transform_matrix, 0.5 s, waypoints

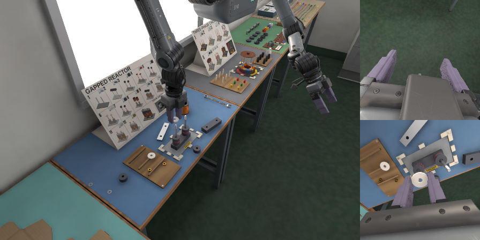R 123 -496 163, 0 0 -100, 12 99 0, 32. L 563 0 175, 71 1 -71, 0 -100 0, 94. Base. Camera 647 -1016 799, -52 54 -66, 73 68 -1
right matrix: -0.993 0.119 0.001 0.123 0.119 0.993 -0.002 -0.496 -0.001 -0.002 -1.000 0.163; gripper: 0.032
left matrix: 0.709 0.003 0.706 0.563 -0.001 -1.000 0.005 0.000 0.706 -0.004 -0.709 0.175; gripper: 0.094
base: 0.000 0.000 0.000

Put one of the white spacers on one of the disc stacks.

right matrix: -0.993 0.120 0.001 0.127 0.120 0.993 0.004 -0.434 0.000 0.004 -1.000 0.157; gripper: 0.030
left matrix: 0.709 0.003 0.705 0.563 -0.001 -1.000 0.005 0.000 0.705 -0.004 -0.709 0.175
